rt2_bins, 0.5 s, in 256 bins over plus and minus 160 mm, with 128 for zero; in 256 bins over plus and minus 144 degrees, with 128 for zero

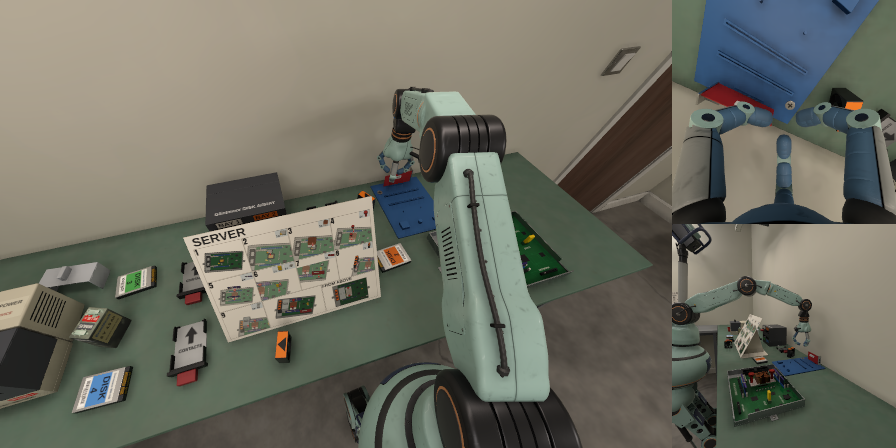R 636 -184 107, 0 -1 -100, 0 100 -1, 29, tips 0 -23 132, 20 12 132, -19 11 133. Base. Camera 42 190 695, 59 -17 -79, -27 -96 0

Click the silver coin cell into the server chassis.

0 143 145 85 128 128 128 202 128 128 128 128 128 128 128 128 128 128 128 128
